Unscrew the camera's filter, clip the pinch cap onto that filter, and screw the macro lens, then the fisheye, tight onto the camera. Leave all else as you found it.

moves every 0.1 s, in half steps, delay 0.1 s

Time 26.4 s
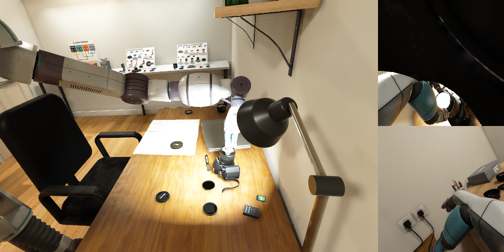C528 R477612218583535543551483416119t521486652i530630654m506630655e310607250 L532624420488599499510503599030t519478653i523410654m509445582e436565456

L499506498502476499500
hold
hold
hold
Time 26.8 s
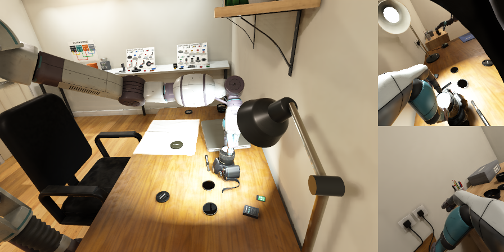C528 R477612218583535543551483416119t521486652i530630654m506630655e310607250 L532624420488599498496501600030t521478653i522410654m509445579e433567459

L498504501500482500500
L499502503504460500500
L497502503507434501500
L497502503509416500500
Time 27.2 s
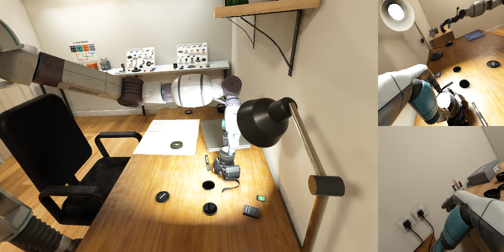C528 R477612217583535543551484416119t521486652i530630654m506630655e310607250 L533624420488599498478499598030t522478653i522410655m509445579e426571464

L498504501511408499500t502494499i500505499m500499500
L497504499511408499500m500500502e429544528
L497504499511410499500m500500503e438566493
L497504499511408499500m500500503
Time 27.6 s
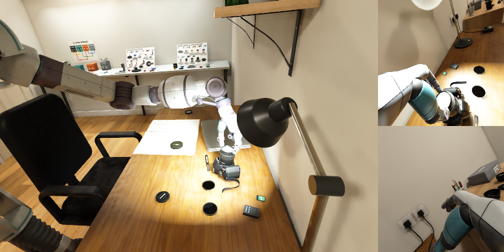C528 R477612218583535543551483416119t521486652i530630654m506630655e310607250 L533624421487599498425492566029t522476653i522408655m509445580e413580469

L497504499511406499500m500500503e464550479
L499502498513406499500i501508499
L499502498513406500500t501496500
L499502498513406500500t500496500m500500501
